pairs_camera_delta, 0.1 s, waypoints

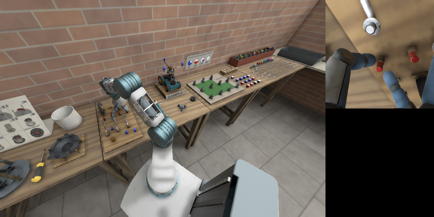R -307 8 899, 13 57 81, -74 -49 46, 26, tips 0 -22 157, 124 0 138, 0 22 157, -124 0 138. Base. Head -54 46. Camera 1558, 0 -69 -72

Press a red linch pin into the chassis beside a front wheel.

position x=+0 y=+1 z=+1 rotation rx=+0.1 ry=+0.0 rz=+0.6 grip=-10 thumb thumb_x=+0 thumb_y=+7 thumb_z=-2 index index_x=-1 index_y=+0 index_z=+1 middle middle_x=+0 middle_y=-9 middle_z=-4 ring ring_x=+1 ring_y=+0 ring_z=+1 | base forward=+0 left=+0 turn_left=+0.0 | head pan=+0.4 tilt=+0.0
